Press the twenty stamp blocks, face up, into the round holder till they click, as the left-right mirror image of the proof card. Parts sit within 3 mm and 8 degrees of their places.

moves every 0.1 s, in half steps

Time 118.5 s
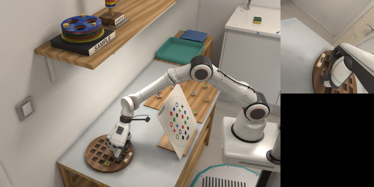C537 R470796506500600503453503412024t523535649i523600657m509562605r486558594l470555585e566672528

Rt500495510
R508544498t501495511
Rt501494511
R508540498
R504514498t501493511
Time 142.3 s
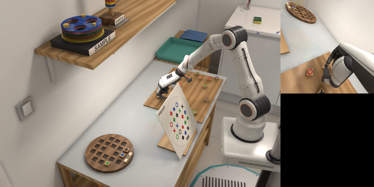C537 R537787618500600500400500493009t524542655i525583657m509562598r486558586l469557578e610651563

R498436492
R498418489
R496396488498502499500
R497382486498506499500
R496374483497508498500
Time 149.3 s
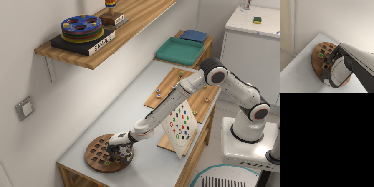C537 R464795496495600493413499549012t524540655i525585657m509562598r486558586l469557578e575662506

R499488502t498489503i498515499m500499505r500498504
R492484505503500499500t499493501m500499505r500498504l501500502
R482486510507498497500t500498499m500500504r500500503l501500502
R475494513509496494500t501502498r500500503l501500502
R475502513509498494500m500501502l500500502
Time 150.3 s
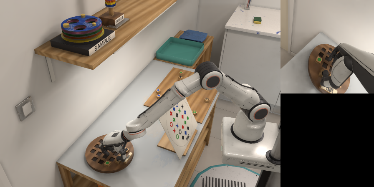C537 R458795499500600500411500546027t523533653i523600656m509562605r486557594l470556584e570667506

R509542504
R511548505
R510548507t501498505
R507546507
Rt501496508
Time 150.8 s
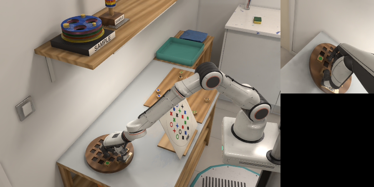C537 R459796499501600498411501546024t523536648i523600656m509562605r486557594l470555584e570668506

Rt501495509
R505538508t501495510
R500510507t502494510
R497478508t502493511
R501452513t501492509
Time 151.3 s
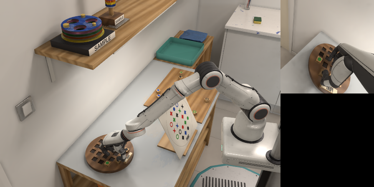C537 R458794500502600499412502547027t524533657i523600656m509562606r486557594l470555584e571667506

R507430519502498504500
R516410539501494503500t499502497
R526404560502492501500t499505494
R534406579500488500500t499504494
R539416594498486499500
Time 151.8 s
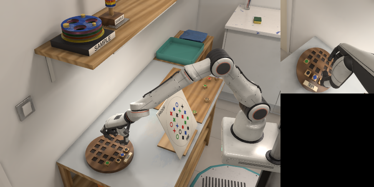C537 R463772512500600500409499541028t523532656i523600656m509562606r486557594l470555584e584653514

R543428606500486500500
R546440606500484500500
R550450604501484498500
R550458599499486497500
R549466594499486497500
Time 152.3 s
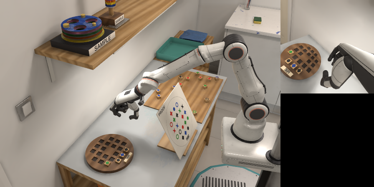C537 R475756540499600500404500527028t523532655i523600656m509562606r486557594l470555584e600643525

R550472589501484498500
R555476588501484498500
R556480586500484500500
R559486586500484500500
R565490587501482498500
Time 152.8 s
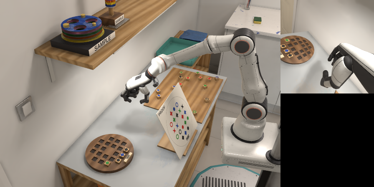C537 R489750564499600500401499513028t523532655i523600656m509562606r486557594l470555584e610640531

R572494587501482498500
R583498589501480498500
R591504587501478498500
R601514584499476497500
R607520578499474497500
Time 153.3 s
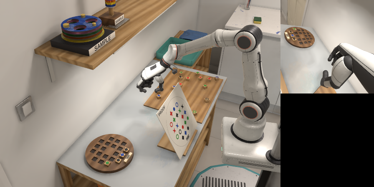C537 R512750588499600500400499493028t523532655i523600656m509562606r486557594l470555584e617639537

R611530564500476496500
R614538552500476496500
R618546538500476496500
R622552529500476496500
R618560512500478496500
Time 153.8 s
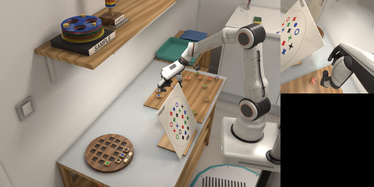C537 R543760601498600500404498471028t523532655i523600656m509562606r486557594l470555584e622639544

R617566499500480496500
R614570486499480494500
R607572478499482494500
R591570473499486494500
R574566470500488496500
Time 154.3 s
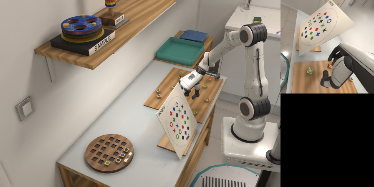C537 R572778598498600500410498456028t523532655i523600656m509562606r486557594l470555584e627641550

R555558474500490496500
R540550478
R521534485500496496500
R510524492
R502512497
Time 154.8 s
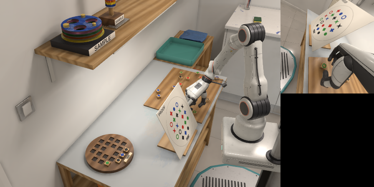C537 R581790593499600500412499452028t523532655i523600656m509562606r486557594l470555584e627643556

R501502498
hold
hold
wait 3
R499500497
hold
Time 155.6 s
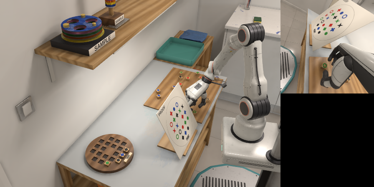C537 R582791593500600500413500452028t523532655i523600656m509562606r486557594l470555584e627643556

R498500499
hold
hold
R501500498
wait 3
R495508497500498500500t501503499i501495500
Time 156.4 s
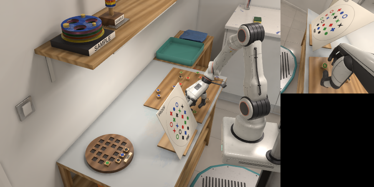C537 R581791593500600500413500452028t523532655i523600656m509562606r486557594l470555584e626643556

R489518495
R487522494500498500500t500503500
R492518495500498500500t500505500i500495500
R496512495
R499508497t500504500i500495500
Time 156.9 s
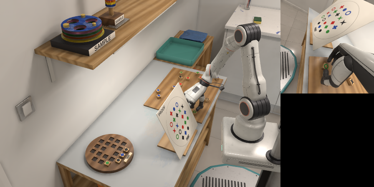C537 R579796592500600500413500450018t524538654i524593656m509562605r486557594l470555584e624645560

Rt501503500i501495500
Ri501495500
Rt501503500i501495500
Rt500503500i500495500
Rt500504500i500495500
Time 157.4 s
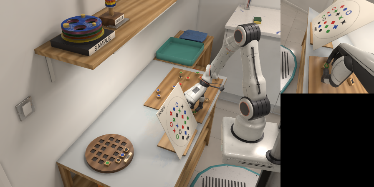C537 R579796592500600500413500450010t525542655i525586656m509562605r486557594l470555584e624645560

Rt500504500i500495500
Rt500501499i500499499m500500499r500501499l500500499
R500498500m500500496r500501497l500501497
R500494500m500499495r500500496l501500496
R500486500t500503499i500497499m500500495r500500496l501501496
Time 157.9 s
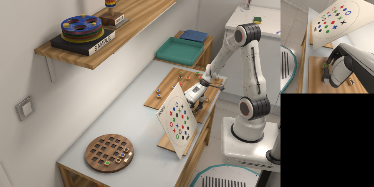C537 R579795592500600500413500450009t524543654i525585656m509562601r486557591l470556581e624645559

R501476498m500500496r500500496l501501497
R501468498m500500497r500501497l500501498
R501470498r500501497
R500476500m500500499l500500499
R500488500
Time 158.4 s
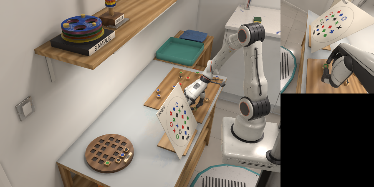C537 R579789592500600500413500450009t524543654i525584657m509562598r486558586l469557578e626642554

hold
hold
hold
R500500500495500497500
R500502500490500493500
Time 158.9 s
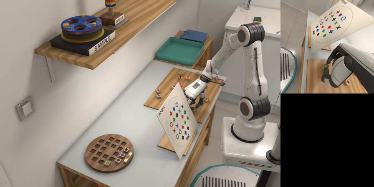C537 R579789592502600497413500450009t524543654i525584657m509562597r486558586l469557578e626642554

R499506502485500490500
R498510503482500488500
R498514503480500487500
R499516502482500488500
R499518502487500491500
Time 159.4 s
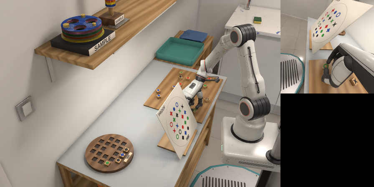C537 R579792592512597480414501450009t524543654i525584657m509562597r486558586l469557578e621648565

R500518500492500495500
R500518500
R500516500
hold
hold
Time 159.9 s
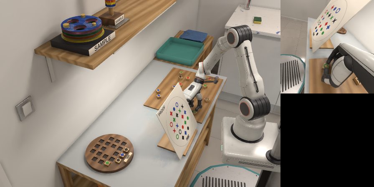C537 R579796592514596478414501450009t524543654i525584657m509562597r486558586l469557578e619652569

hold
R501498498500500500500t500502500i500498500
Rt500499500i500499500
Ri500501500
R499498497t500498500i500502500
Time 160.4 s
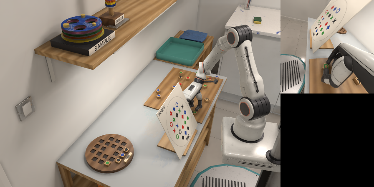C537 R579796592514596478414501450010t524542655i525584657m509562597r486558586l469557578e619652569

R499496497t500497500i499505500m500500501r500500501l500500501
R501496498t500492500i499511500m500500503r500500503l500500502
R501496498t498489501i498514499r500501504
Rt499493501m499500506r500500503l500500502
Rt499498500r500500503l500500502
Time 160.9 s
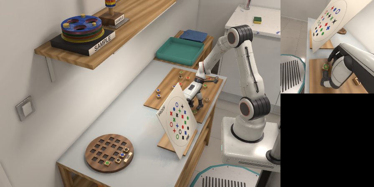C537 R579795592514596478414501450027t523532655i524599656m509562601r486558590l469557580e619652569

Rt500501499m500500504r500500503l500500502
R500498500m500500502r500500503l501500502
R503488499503500502500r500499502l501500502
R506478499510498507500
R507476497517498511500l500499501
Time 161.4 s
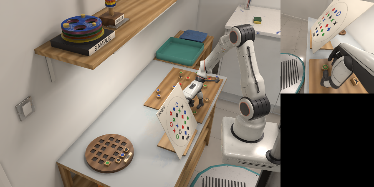C537 R580792592511598483414501449027t523533654i523600656m509562605r486557593l470557583e620649566

R508482498522498514500
R508490498522498514500l501499501
R506494499518498512500
R504498500512498508500
R503500499507498504500
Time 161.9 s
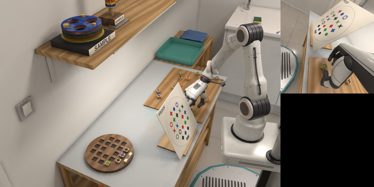C537 R581791593501600499415500448027t523533654i523600656m509562605r486557594l470556584e625644557

hold
hold
R501500498
hold
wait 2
R495510497500498500500t501507500i500495500
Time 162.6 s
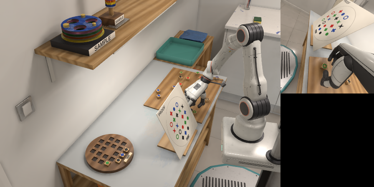C537 R581791593500600500415500447027t523533654i523600656m509562605r486557594l470556584e626643556

R492518495
R492522495500498500500
R493518496502498501500i500495500
R497514498
R498508499t500501500i500495500
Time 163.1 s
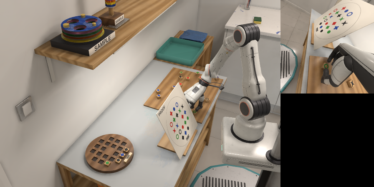C537 R579796592500600500416500446016t524540654i524593656m509562605r486557594l470556584e623646560

Rt500502500i500495500
Rt500502500i500495500
Rt500498500i501495500
Rt500497500i501495500
Ri501495500
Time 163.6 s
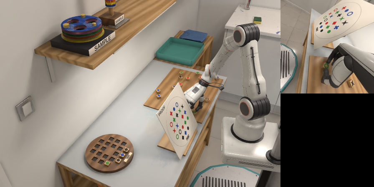C537 R579796592500600500416500446013t524539654i525586657m509562605r486557594l470556584e623646561

Ri500495500
Ri500495500
R501498498i500495500
R501492498i501495500
R501484498i501494499
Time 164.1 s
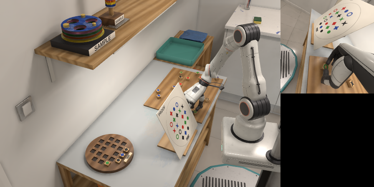C537 R579795592500600500416500446011t524538654i526580657m509562605r486557594l470556584e623645560

R500476500t500506499i500498498m500500499r500500499l500500499
R500470500t501507499i500499498m500500496r500501496l500500497
R501470498t501508499i500498499m500500495r500500496l500500496
R501476498m500500495r500500496
R501488498m500500496r499501497l500501497
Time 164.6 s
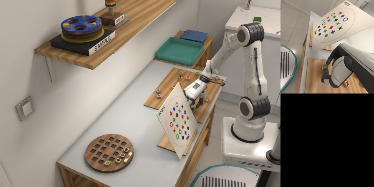C537 R579789592500600501416500446009t524541655i526581658m509562600r486557589l470556580e625643555

R500496500r499501497
hold
hold
R498500499495500497500
R498502499490500493500
R497506501484500487500
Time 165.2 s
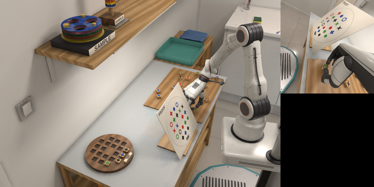C537 R579789592502600497416500446009t524541655i525581658m509562598r486558587l469557579e625643556

R496510502479500484500
R495512504479500484500
R496514502481500485500
R497516501485500490500
R500518500490500493500
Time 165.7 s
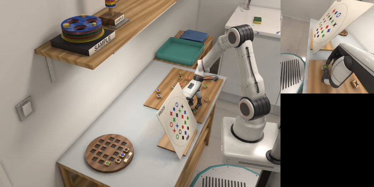C537 R578792592515596479416501445009t524541655i525581658m509562598r486558587l469557579e618651567

R500516500
R500514500
hold
R501502498
hold
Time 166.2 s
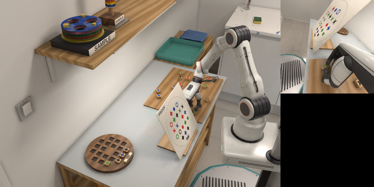C537 R578795592517596477416501445009t524541655i525581658m509562598r486558587l469557579e617653570

hold
R501498498t500502499i501497499
Rt500500499i500499500
Rt500499500i500501500
Rt500498500i499502500
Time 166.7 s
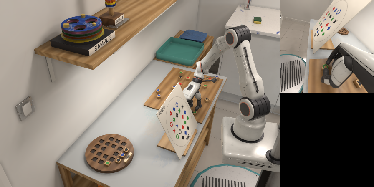C537 R578795592517596477416501445010t524540655i526582658m509562598r486558587l469557579e617653570

R500496500t500497500i499503499
R501494498t500494500i499511499m500500503r500500503l500500502
Rt499491501i499515499l501499503
Rt497491505i498515499m500500503l501498504
Rt499495502m500500505r500500503l501499503
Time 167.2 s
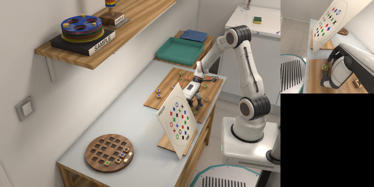C537 R579794592517596477416501445029t523530658i524599657m509562601r486558590l470555582e617652569

Rt500500498r500500503l500500503
R500498500t501503496r500500503
R501490498502498501500
R503484499507498504500
R506482499513500509500l501500500
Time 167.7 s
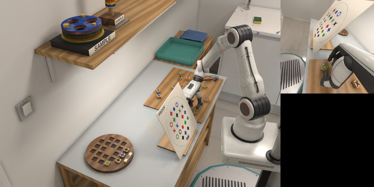C537 R579792592515597481417502445028t523532655i523601657m509562605r486558593l469556585e618651568

R508484498517500514500
R510488499519498515500
R510492499517496514500
R508496498516498513500
R506498499511500509500
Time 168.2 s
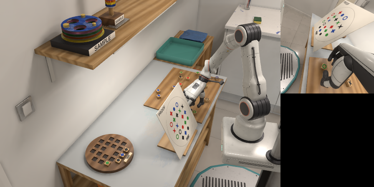C537 R580790593502600497417500444027t523532655i523601657m509562605r486558593l470556585e624645559

R503500499508498505500
R503502499505498503500
hold
hold
hold
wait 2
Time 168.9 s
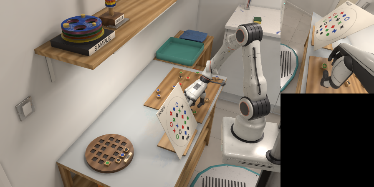C537 R581791593500600500418500443027t523532655i523601657m509562605r486558593l470556585e625644557

R496508495500496500500t501507500i501495500
R491518492500492500500
R490522493500494500500i501495500
R493518496500496500500t500503500i500495500
R498512496i500495500
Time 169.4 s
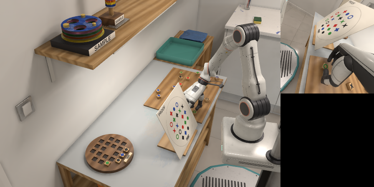C537 R579795592500600499420500440017t524539655i524595657m509562605r486558593l470556585e623646561

R499508497502498501500i500495500
R500504500t501502500i501495500
Rt501503500i501495500
Rt500498500i501495500
Ri500495500
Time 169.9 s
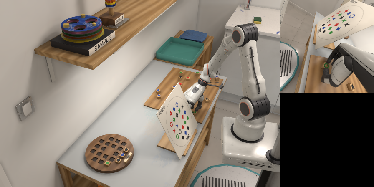C537 R579796592500600500421500439011t525542655i525587657m509562605r486558593l470556585e622647562

Ri500495500
Ri500495500
Ri501494500
R501498498i501494500
R501492498t500505500i500499499
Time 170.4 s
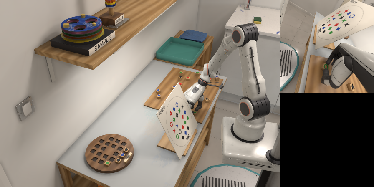C537 R579796592500600500421500439011t524538655i526580658m509562605r486558593l470556585e622646562

R501484498t501507499i500499498m500500497r500500497l500500497
R501476498t501509498i500498498m500500496r500500496
R501470498t501506498m500500495r500500496l501500496
R500470500m500500496r500501496l501501497
R500476500m500500496l501501497
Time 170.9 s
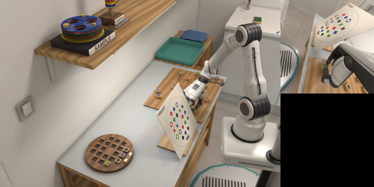C537 R579790592500600500421500439009t524541655i525582658m509562600r486558589l470556580e624644557

hold
R501496498
hold
hold
R484494499
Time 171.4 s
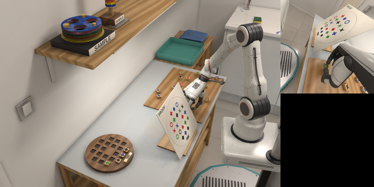C537 R578788592500600500421500439009t524541655i525582658m509562597r486558587l470557579e625643556

R465486503499498497500
R444480516499494497500
R426480533499492497500
R407480545499490497500
R391480547499490497500
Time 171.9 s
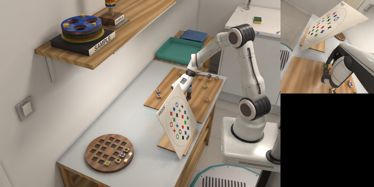C537 R559783600503600499425502433009t524541655i525582658m509562597r486558587l470557579e617647559

R380480542499490497500
R376482530499490497500
R375486510499488497500
R371488493501488498500
R377490473501488498500
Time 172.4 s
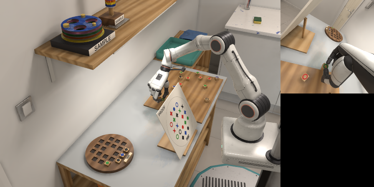C537 R524780604509600499433505426009t524541655i525582658m509562597r486558587l470557579e598659567

R383490456501488498500
R388494437501488498500
R397496424501488498500
R409498413500490500500
R415500402500492500500
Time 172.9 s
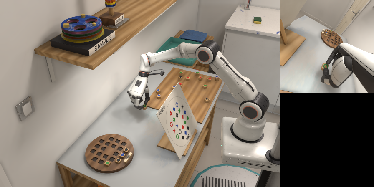C537 R496779584513599500442508419009t524541655i525582658m509562597r486558587l470557579e581669562

R422502395500492500500
R430504391500490500500
R437504388500492500500
R443506385500492500500
R451510385500494500500
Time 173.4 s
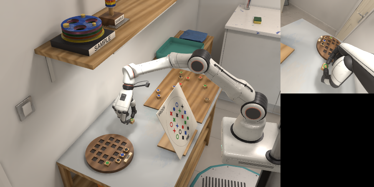C537 R478781554517599502450510414009t524541655i525582658m509562597r486558587l470557579e569675550

R457512386500494500500
R465514396499494502500
R472516411499496502500
R480516432499498502500
R486518448497498501500
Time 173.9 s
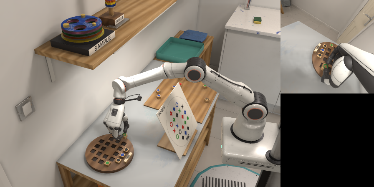C537 R469786529518598503454511412009t524541655i525582658m509562597r486558587l470557579e562680538

R493516470
R499514487
R502506497
hold
hold
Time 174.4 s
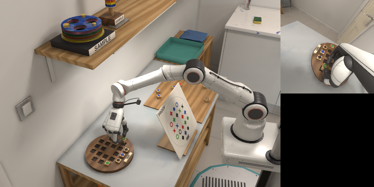C537 R468788526518598502454510412009t524541655i525582658m509562597r486558587l470557579e561682537

R502498501
hold
Rt499505498r500500499l500500499
hold
hold
hold
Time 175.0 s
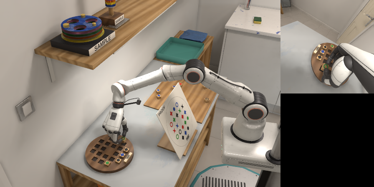C537 R468788526518598502454510412009t523541655i525582658m509562597r486558586l470557578e561682537

hold
R503496502
hold
hold
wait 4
R500506500498502499500
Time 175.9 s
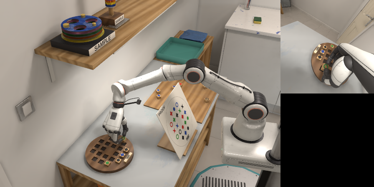C537 R468788527517598502454510412009t523541655i525582658m509562597r486558586l470557578e561681537

R500512500497504498500
R502516501497504498500
R503514499496504500500
R503514499
R502510501
